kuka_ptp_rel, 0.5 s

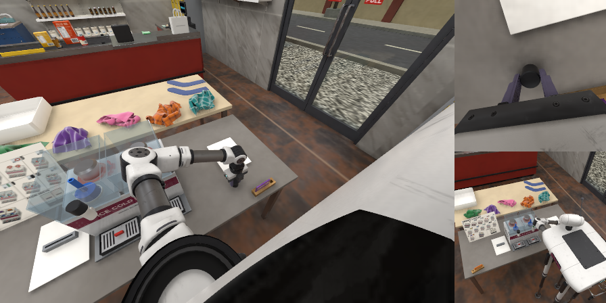R joints -12 85 114 108 103 70 81, 579 -290 28, 0 0 -100, 0 -100 0, 37. Torso joints 672. Base. Camera 238 -40 742, 58 -34 -74, -51 -86 0

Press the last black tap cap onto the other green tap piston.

PTP_REL {A1 -2.82, A2 4.36, A3 -3.61, A4 5.10, A5 -3.98, A6 2.55, A7 -0.39}
GRIP(0.0)
